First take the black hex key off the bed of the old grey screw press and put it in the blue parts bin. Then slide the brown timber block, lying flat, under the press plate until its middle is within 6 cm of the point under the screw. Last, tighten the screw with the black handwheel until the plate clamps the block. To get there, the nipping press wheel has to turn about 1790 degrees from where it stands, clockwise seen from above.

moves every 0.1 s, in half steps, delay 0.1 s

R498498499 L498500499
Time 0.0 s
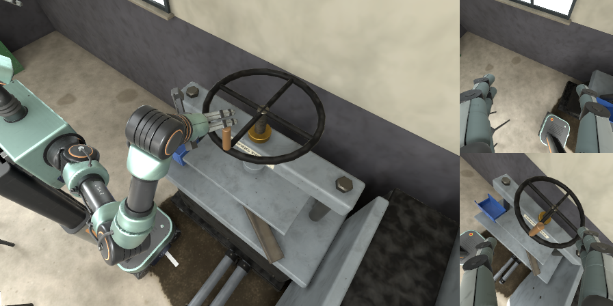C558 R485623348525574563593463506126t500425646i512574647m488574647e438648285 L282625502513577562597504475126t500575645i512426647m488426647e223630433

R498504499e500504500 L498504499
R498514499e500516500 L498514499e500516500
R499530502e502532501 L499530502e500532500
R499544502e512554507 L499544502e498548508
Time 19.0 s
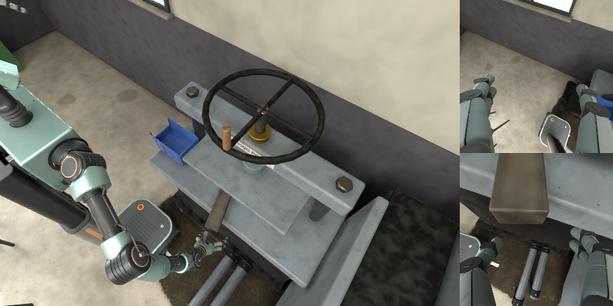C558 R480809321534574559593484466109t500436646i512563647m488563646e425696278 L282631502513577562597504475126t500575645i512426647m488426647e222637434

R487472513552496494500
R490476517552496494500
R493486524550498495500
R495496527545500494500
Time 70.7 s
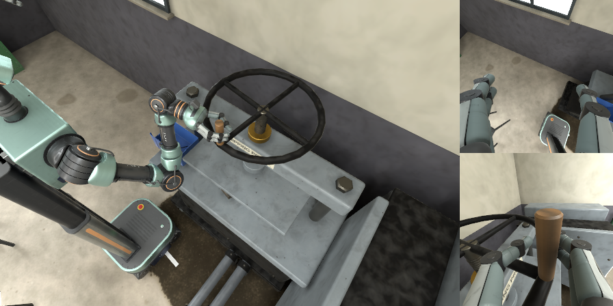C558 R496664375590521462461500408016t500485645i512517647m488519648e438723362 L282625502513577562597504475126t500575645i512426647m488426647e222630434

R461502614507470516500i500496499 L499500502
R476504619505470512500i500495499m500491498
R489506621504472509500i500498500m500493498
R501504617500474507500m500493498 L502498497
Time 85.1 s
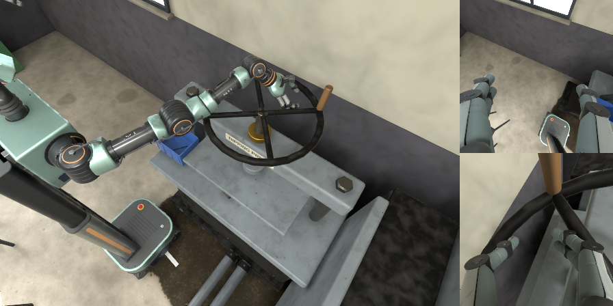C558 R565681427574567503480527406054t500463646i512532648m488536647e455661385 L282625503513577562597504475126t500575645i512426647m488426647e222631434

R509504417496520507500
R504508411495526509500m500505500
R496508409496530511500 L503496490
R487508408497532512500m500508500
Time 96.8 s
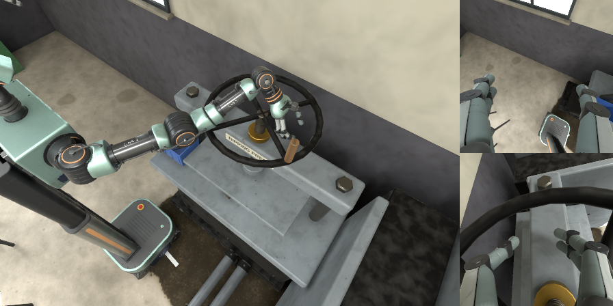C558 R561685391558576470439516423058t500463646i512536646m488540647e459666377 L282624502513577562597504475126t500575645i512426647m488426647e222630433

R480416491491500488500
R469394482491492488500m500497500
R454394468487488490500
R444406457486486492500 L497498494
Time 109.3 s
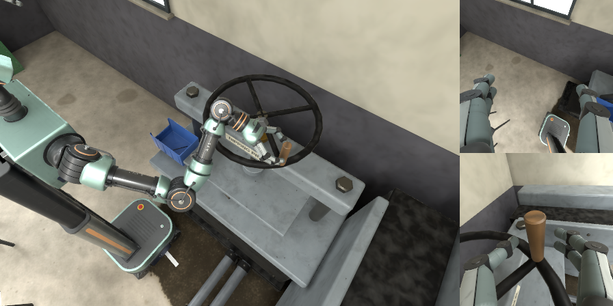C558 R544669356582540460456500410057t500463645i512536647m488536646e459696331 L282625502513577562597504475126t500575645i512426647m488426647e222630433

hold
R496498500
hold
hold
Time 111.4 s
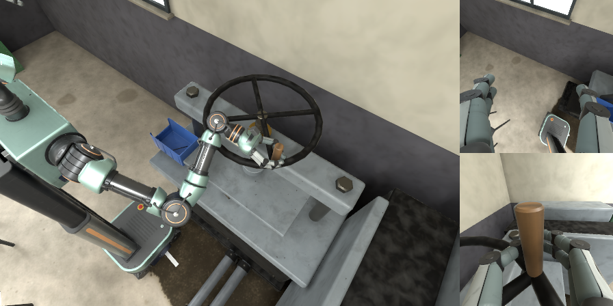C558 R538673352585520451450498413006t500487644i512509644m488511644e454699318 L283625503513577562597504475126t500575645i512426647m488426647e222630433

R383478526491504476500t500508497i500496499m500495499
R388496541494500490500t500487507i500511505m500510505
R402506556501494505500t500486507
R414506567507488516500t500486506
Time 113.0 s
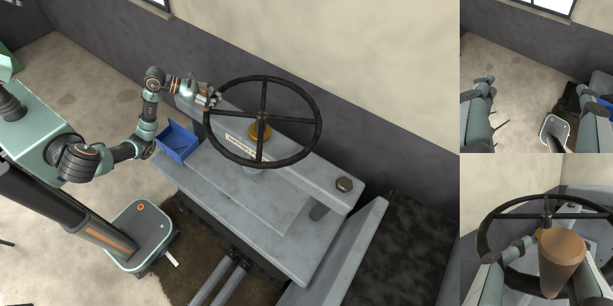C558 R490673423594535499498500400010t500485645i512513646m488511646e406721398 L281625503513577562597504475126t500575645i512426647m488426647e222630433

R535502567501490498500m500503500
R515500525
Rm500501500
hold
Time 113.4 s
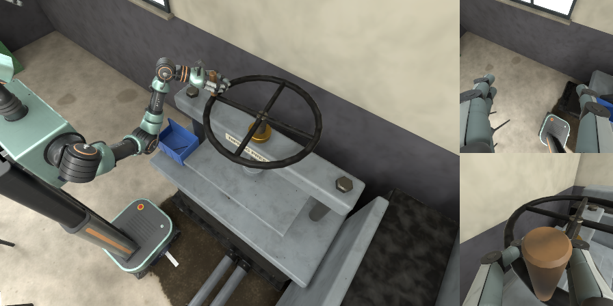C558 R497673439594534506506500400012t500485645i512514647m488514646e410717401 L282625503513577562597504475126t500575645i512426647m488426647e222630434

hold
hold
hold
R505500496
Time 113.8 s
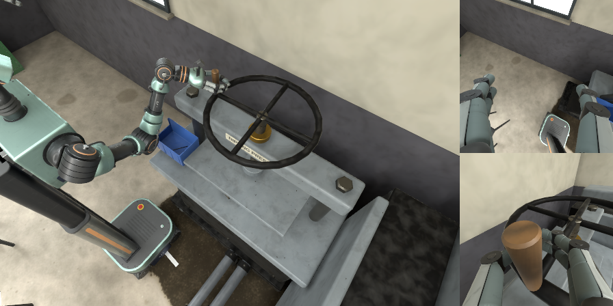C558 R496673439594534506507501400012t500485645i512514647m488514646e410717400 L281625503513577562597504475126t500575645i512426647m488426647e222630434

hold
hold
hold
R516498516501496498500t500494500i500506499m500506500
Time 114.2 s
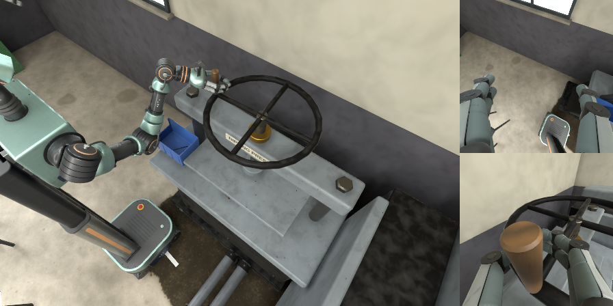C558 R497673439594534506507500400012t500485645i512513647m488514646e410717400 L282625503513577562597504475126t500575645i512426647m488426647e222630434

R534498541499494497500t500486500i500515499m500514500
R555498560499492497500t500479500i500522500m500521500
R570498570499492497500
R591502574501490498500i500511500
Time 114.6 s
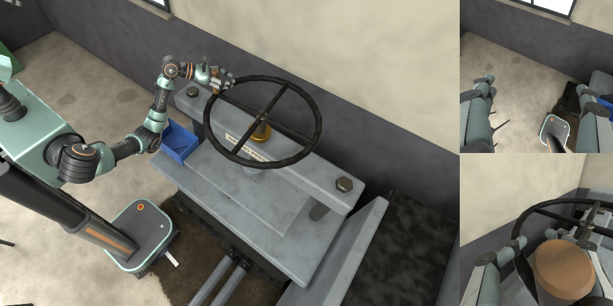C558 R501673445594533509509500400029t500476646i512522646m488522646e415714401 L281625503513577562597504475126t500575645i512426647m488426647e222630434

R606502572500492500500i500507500
R611502556499492502500
R609502536498492503500
R580498515499496506500i500500499
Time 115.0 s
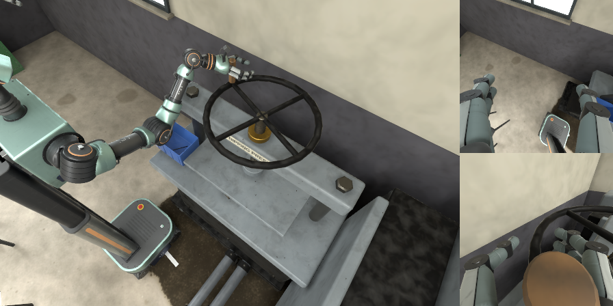C558 R523673462594532515516499401057t500463646i512538647m488536646e429700402 L281625504513577562597503475126t500575645i512426647m488426647e222630434

R533494499501498510500i500498500
R460486488505504515500
R406484479507512520500
R407500457514524524500i500499500
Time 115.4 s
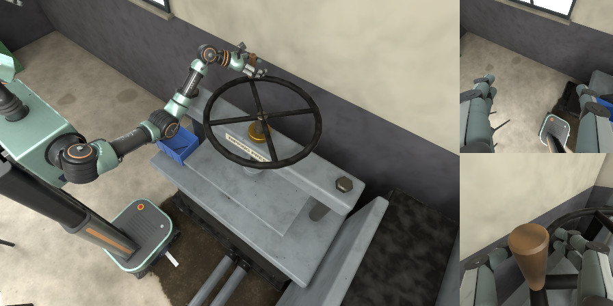C558 R531673463591538515515501401056t500463646i512537647m488536646e434692402 L283625502513577562597504475126t500575645i512426647m488426647e222631434

R441518430522532525500
R493534414529538522500
R533542413531540518500
R553550429528542516500
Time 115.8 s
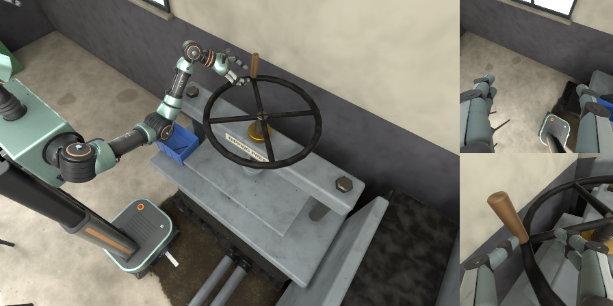C558 R517676452586552504494517402056t500463646i512536647m488536646e431698402 L280625503513577562597503475126t500575645i512426647m488426647e222631434

R555554454525542517500
R546536481518532513500
R540520498509518508500
R555516509505510508500i500503502
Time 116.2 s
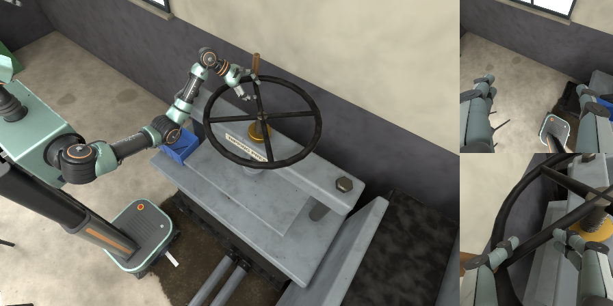C558 R527684441579560491466532411055t500463646i512534645m488536646e438694398 L282625502513577562597504475126t500575645i512426647m488426647e222630434

R573512513505506508500i500503502
R589514511504494505500
R600518504501482503500i500496503 L519494495
R608522490499470502500i500491503
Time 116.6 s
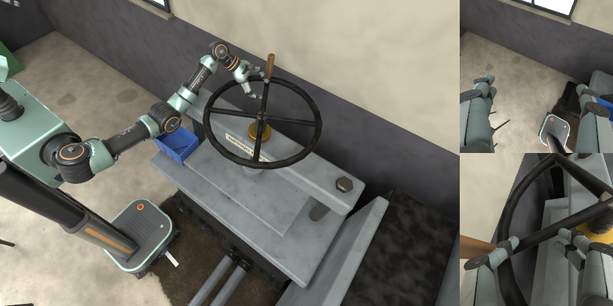C558 R536683444575564487458532415060t500463646i512544645m488536646e443677399 L279625503514577562597503475126t500575645i512426647m488426647e222630433

R608524471499462502500i500490503
R598520449497466501500i500495502
R580504431497472501500
R551494421495484501500i500501500
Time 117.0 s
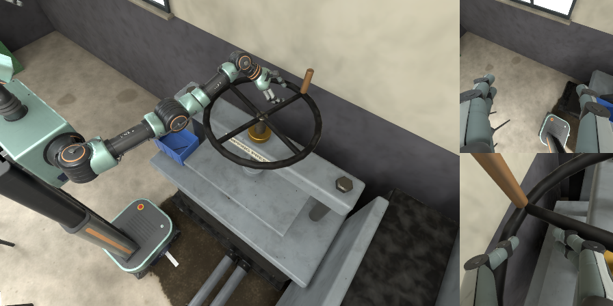C558 R557688439575566501475530408054t500463646i512533648m488536646e451667391 L283625503513577562597504475126t500575645i512426647m488426647e223630433

R534492415495496501500 L488498493
R521496417496506502500i500503499
R516502419497514505500i500503499 L497500498
R510508416496522507500i500503499 L503500499
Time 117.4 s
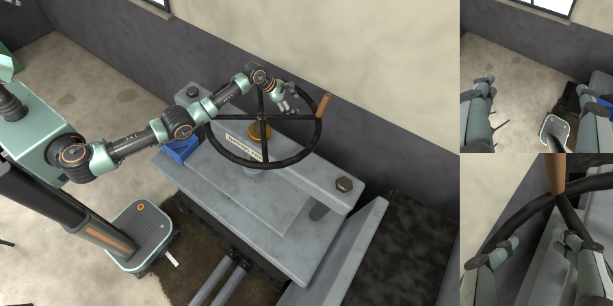C558 R566687423574567502478526406053t500463646i512533648m488533646e456667383 L281625502513577562597504475126t500575645i512426647m488426647e222631433

R505508410495526509500m500506500
R496508409496530511500
R488508411497530512500m500509501
R479506422498528511500m500510501
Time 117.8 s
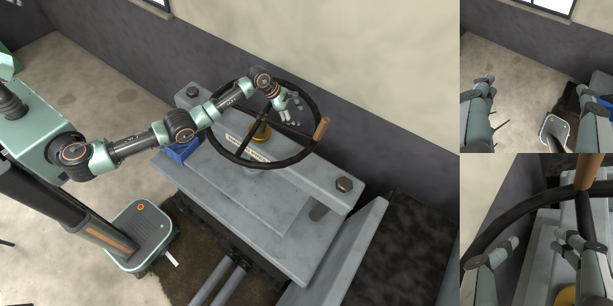C558 R567688407568572486460521411053t500463646i512536647m488531646e458667379 L282625504513578562597504475126t500575645i512426647m488426647e222630433

R475506436497526510500m500509500
R476504454498524508500m500507500
R479498469498522503500m500503500 L499500502
R485476482496516495500m500498500
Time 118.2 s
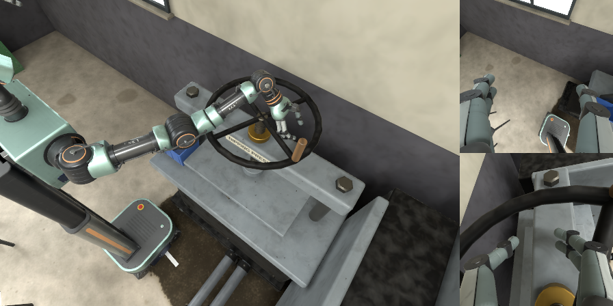C558 R562689393559576472441516421058t500463646i512536647m488540647e459668376 L282625502513577562597504475126t500575645i512426647m488426647e222631434

R487450490494508490500m500496500
R480416486491498488500
R471394478489492487500 L496498495
R455392466487488490500
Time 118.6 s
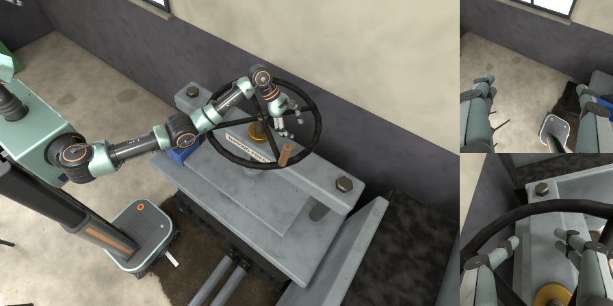C558 R559679390561572465437516424057t500463646i512536647m488537647e459670377 L282625503513577562597504475126t500575645i512426647m488426647e222630433

R441404458485486494500
R434424450485488494500
R435442441483488493500
R444472430481490489500
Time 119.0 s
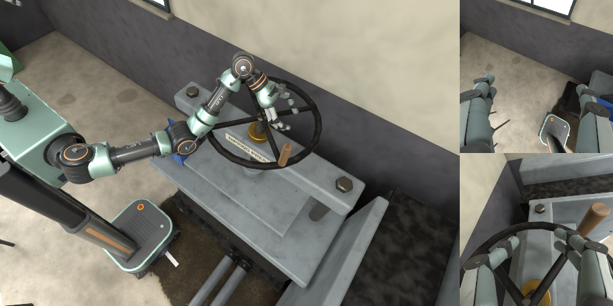C558 R550661384568565465445513417056t500463646i512536647m488537647e460677373 L282625503513577562597504475126t500575645i512426647m488426647e222630434

R455502422481492484500
R468532428484494484500
R479552434485496486500
R491562444485498494500
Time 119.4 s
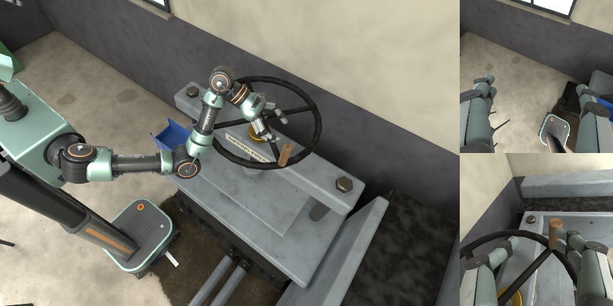C558 R539658368577551463453507412056t500463646i512536647m488537647e461692356 L282625503513577562597504475126t500575645i512426647m488426647e222630434

R505558452487500499500
R529544459490496494500
R550530467491492488500
R538514478494494490500
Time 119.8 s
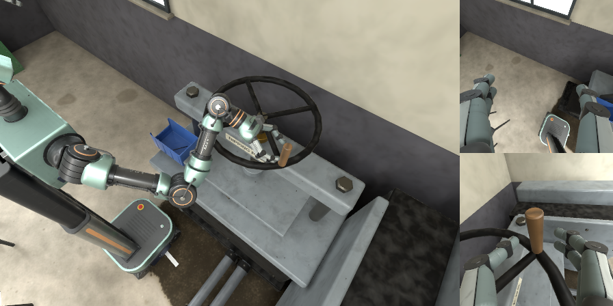C558 R539669358579545459454500411056t500463646i512536647m488537647e459698334 L282625502513577562597504475126t500575645i512426647m488426647e222630434

R512504491
R499498497
hold
hold
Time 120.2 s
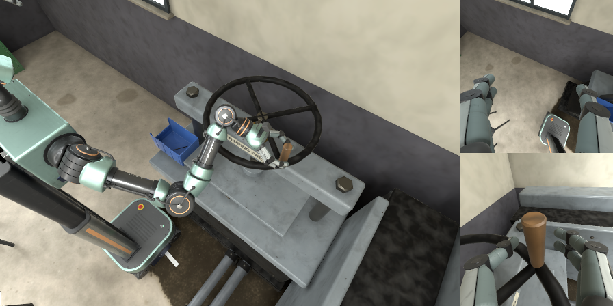C558 R546672355583539461457500410056t500463646i512536647m488537647e458697328 L282625502513577562597504475126t500575645i512426647m488426647e222630434

hold
hold
R496498500
hold
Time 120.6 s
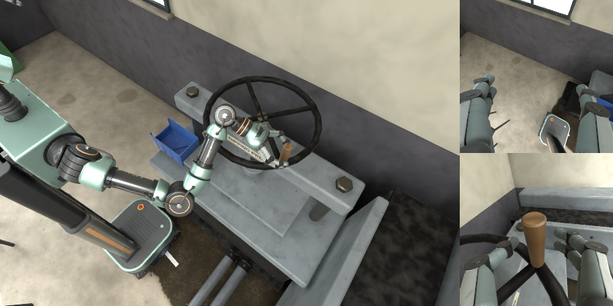C558 R545672355583539460457500410056t500463646i512536647m488537647e458697328 L282625503513577562597504475126t500575645i512426647m488426647e222630434

hold
hold
R521502492500496496500t500507500i500493500m500493500
R541508485498494492500t500512500i500488500m500488500
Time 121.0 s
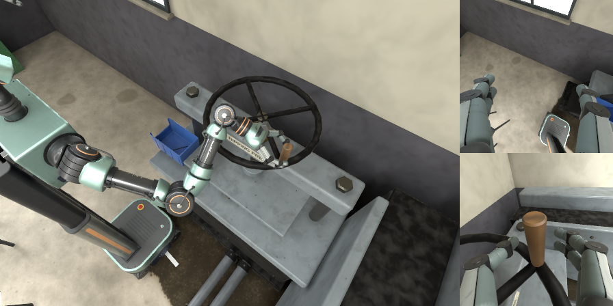C558 R545672355584539461457500409056t500463646i512536647m488537647e458697328 L282625503513577562597504475126t500575645i512426647m488426647e222630434

R548514475498496492500t500512500i500488500m500487500
R538514471498500492500t500512500i500487500m500487500
R525508478499500495500t500512500i500487500m500487500
R510500487499500497500t500508498i500494498m500493498
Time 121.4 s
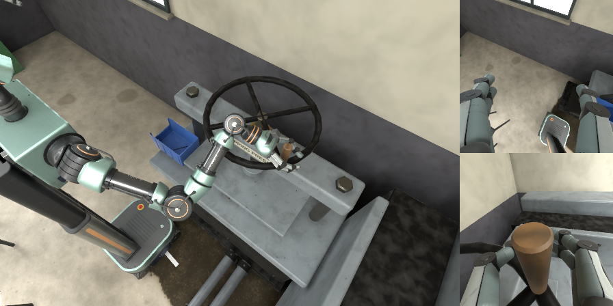C558 R555675351586533462459501409028t500477646i512522647m488522647e458696324 L282625502513577562597504475126t500575645i512426647m488426647e222630434

R485494491499504497500t500503500i500497500m500496500
R459490487497508494500t500505498i500495498m500495498
R436490486494510490500t500514495i500488496m500488496
R420492490494512490500t500501500i500499500m500498500
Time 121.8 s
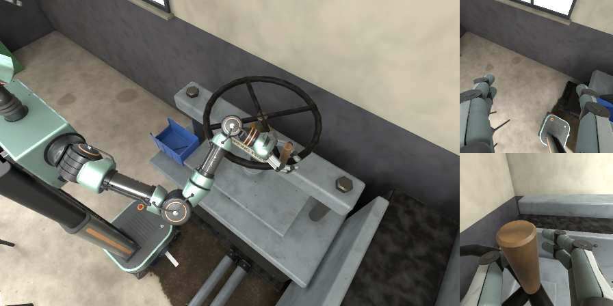C558 R552674349586530459457501410016t500483645i512516646m488516646e457694320 L282625503513577562597504475126t500575645i512426647m488426647e222630434

R397498502490512489500t500510496i500496498m500495498
R379500512485512486500t500512494i500493497m500492497
R386490521485510477500t500511495i500493497m500493497
R396478531490506471500t500508497i500496499m500496499
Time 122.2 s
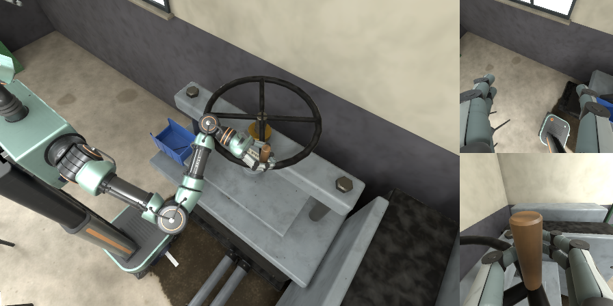C558 R531674349584517449449498414000t500493641i512507643m488506643e454694312 L282625502513577562597504475126t500575645i512426647m488426647e222630434

R400486543492502479500t500489506i500508504m500509504
R404502552495498492500
R408506562501492505500
R418504568507488516500t500495501
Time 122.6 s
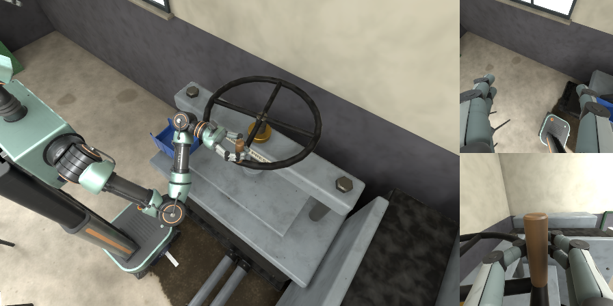C558 R512672358586505448448500414005t500488645i512511645m488511645e447713324 L282625503513577562597504475126t500575645i512426647m488426647e222630434

R427504580511482521500t500499500
R438506593510478522500i500496499m500495498
R447504606507472520500t500501500m500493498
R453502614506470517500i500496499m500492497
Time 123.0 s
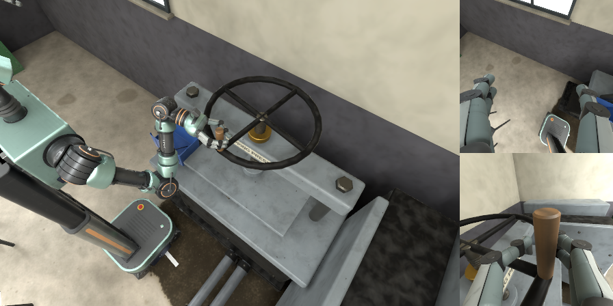C558 R495674375590522462461500408016t500484646i512516647m488519648e433729356 L282625502513577562597504475126t500575645i512426647m488426647e222630433

R464502623505468515500i500496499m500492498
R479502627505468512500i500496499m500492498
R492502628504468509500i500499500m500493498
R504500628501470505500i500501501
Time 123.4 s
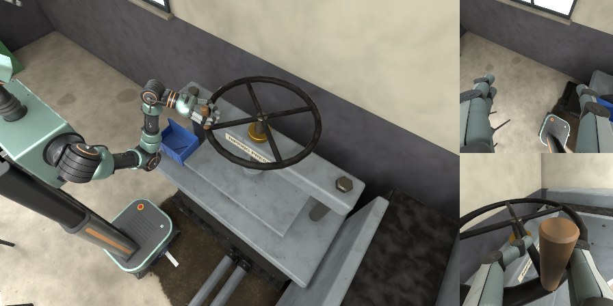C558 R488675402593533484483501401011t500485646i512513646m488513646e411728387 L281625503513577562597504475126t500575645i512426647m488426647e222630434

R519500625500472504500
R530500622501476503500m500501501
R545500620500478500500m500504502
R558502613499482497500
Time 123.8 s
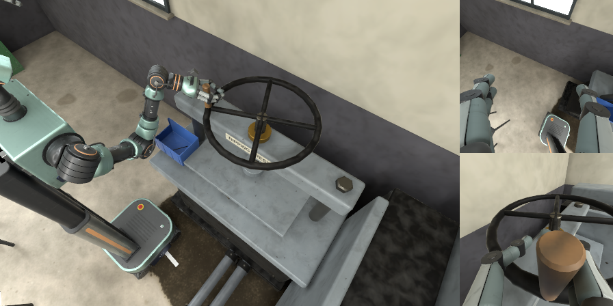C558 R492675430594535502502500400010t500485646i512515647m488510645e406721398 L281625503513577562597504475126t500575645i512426647m488426647e222630434

R570502602500486496500i500499499m500503501
R577500590500488496500
R578498572502490497500
R573498553501492498500
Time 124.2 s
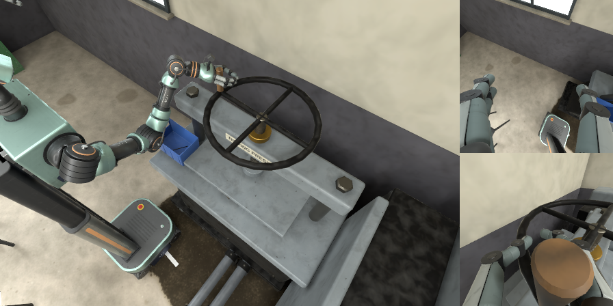C558 R507675452594532511511500401012t500485646i512514646m488513647e416713401 L282625503513577562597504475126t500575645i512426647m488426647e222630434

R560498536501494498500
R549496524
R529498510500496500500
R514498504
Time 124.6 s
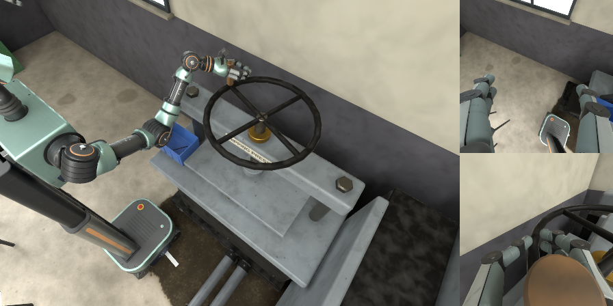C558 R519675460594531514515500401012t500485646i512514646m488514647e425705401 L281625503513577562597504475126t500575645i512426647m488426647e222630434

hold
hold
R515500502
R520500505
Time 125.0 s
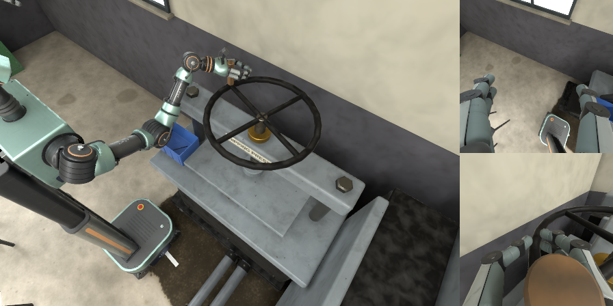C558 R519675460594530515516500401012t500485646i512514646m488514647e426705401 L281625503513577562597504475126t500575645i512426647m488426647e222630433

Ri500500501
R520500502
hold
R518502501
R514502499t500496500i500503500m500504500
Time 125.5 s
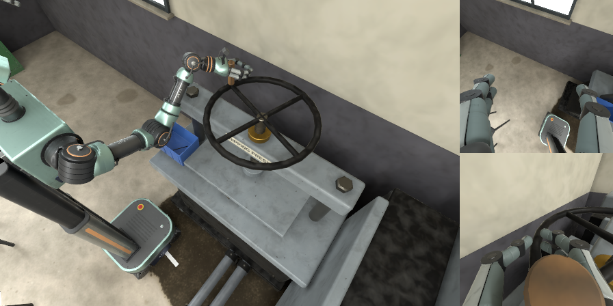C558 R519674461594529516516501401012t500485646i512514647m488514647e426705401 L280625502513577562597503475126t500575645i512426647m488426647e222630433

R499502490t500488500i500513499m500514499
R481502482t500480500i500524499m500525499
R465502472t500482499i500527497
R456494469t500488500i500514499m500512500
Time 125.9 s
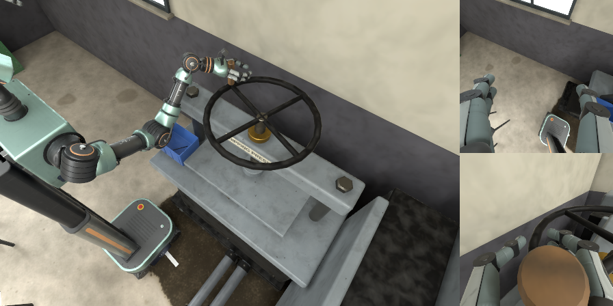C558 R518675459594531515516500401042t500471646i512530647m488530646e425706401 L282625503513577562597504475126t500575645i512426647m488426647e222630433

R460464477t500495500i500503500m500503500
R473438486i500497501
R473418491
R467412492
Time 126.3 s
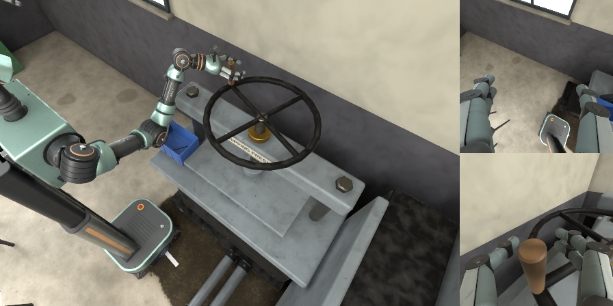C558 R510667455594532515516500401057t500463646i512538646m488537646e422707402 L281625502513577562597503475126t500575645i512426647m488426647e222631434

R457410491i500499500m500499500
R444412488
R432420485502500501500
R429426483502500501500
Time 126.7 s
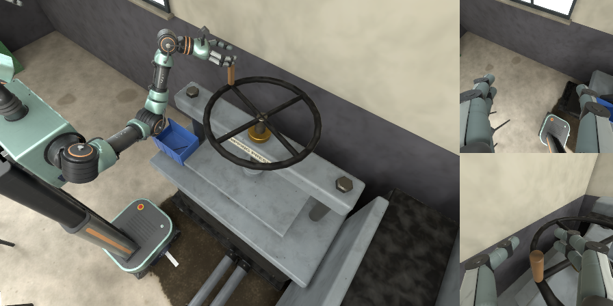C558 R500648454594532515516500401056t500463646i512537646m488536646e420697410 L282625503513577562597504475126t500575645i512426647m488426647e222630434

R453452486
hold
R505500496
hold
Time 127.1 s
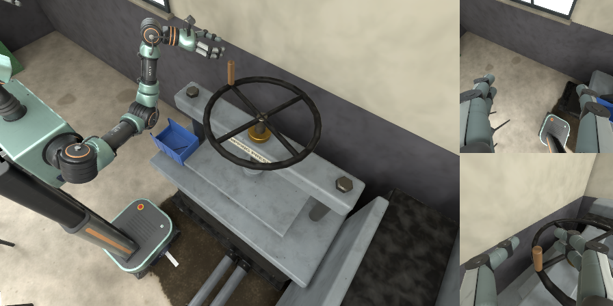C558 R491640453593532515516500401056t500463646i512537646m488536646e415692414 L281625503513577562597503475126t500575645i512426647m488426647e222630433

hold
hold
R497496494
hold
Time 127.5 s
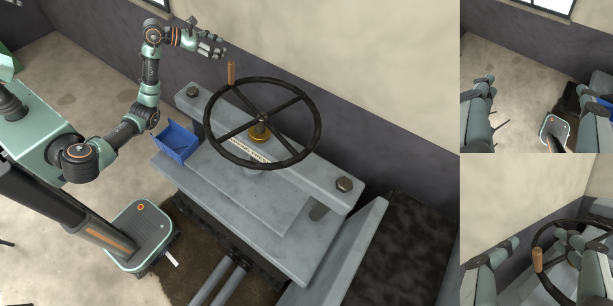C558 R492641453593532515516500401056t500463646i512537646m488536646e415692414 L282625503513577562597504475126t500575645i512426647m488426647e222630433

R501498494
hold
hold
hold
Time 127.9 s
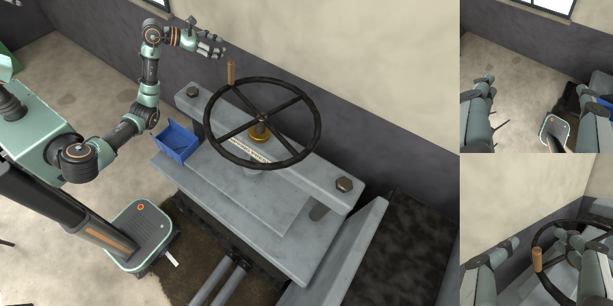C558 R492640452593532515516500401056t500463646i512537646m488536646e415692414 L281625503513577562597504475126t500575645i512426647m488426647e222630433

hold
hold
hold
hold
hold
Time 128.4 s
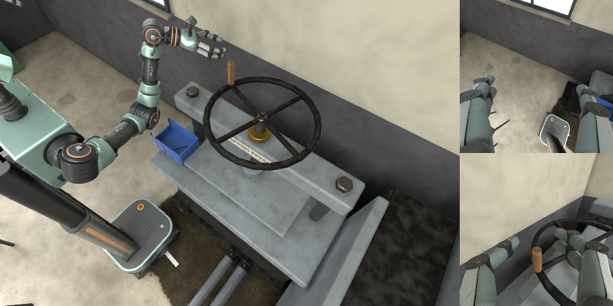C558 R492640453593532515516500401056t500463646i512537646m488536646e415692414 L281625503513577562597504475126t500575645i512426647m488426647e222630434

hold
hold
hold
hold
hold
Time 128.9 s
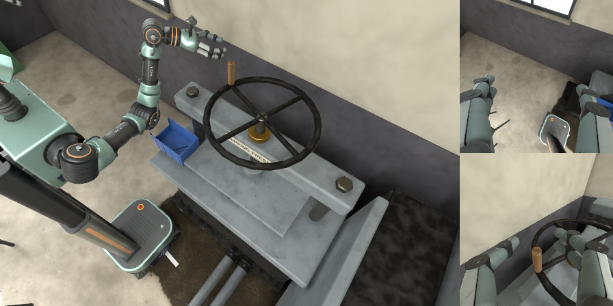C558 R492640452593532515516500401056t500463646i512537646m488536646e415692414 L282625503513577562597504475126t500575645i512426647m488426647e222630433

hold
hold
hold
hold
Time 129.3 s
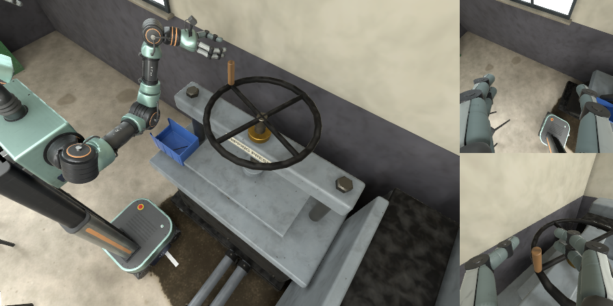C558 R492640452593532515516500401056t500463646i512537646m488536646e415692414 L281625503513577562597504475126t500575645i512426647m488426647e222630434

done
